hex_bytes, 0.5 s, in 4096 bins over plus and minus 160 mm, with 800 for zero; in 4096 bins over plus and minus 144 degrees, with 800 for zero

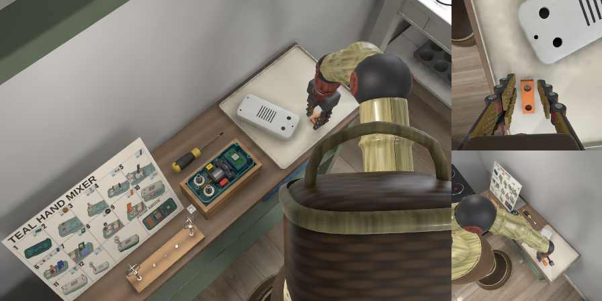R 277 1401 749, 0 100 0, -57 0 82, 37. Base. Camera 1439, -1 91 41, 100 1 0

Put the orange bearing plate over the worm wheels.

7F47F8889800800800B88800800800
